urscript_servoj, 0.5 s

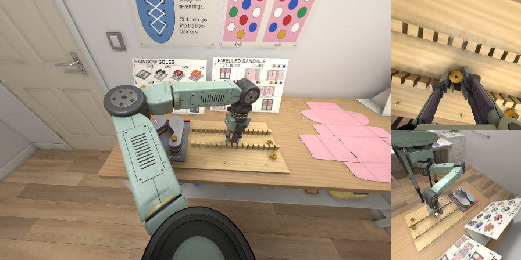R joints -40 107 86 114 73 86 -88, 645 -144 34, 0 0 -100, 24 -97 0, 26. Torso joints 585. Base. Head 3 45. Camera 237 4 497, 71 4 -71, 5 -100 0
servoj([-0.6938, 1.8697, 1.5062, 1.9838, 1.2723, 1.5079, -1.5365])
rq_move(200)
set_torso([0.585])
set_base([0.000, 0.000, 0.0000])
set_head([0.0508, 0.7850])

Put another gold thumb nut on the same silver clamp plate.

servoj([-0.6949, 1.8756, 1.4974, 1.9804, 1.2635, 1.5140, -1.5342])
rq_move(254)
set_base([0.000, 0.000, 0.0002])
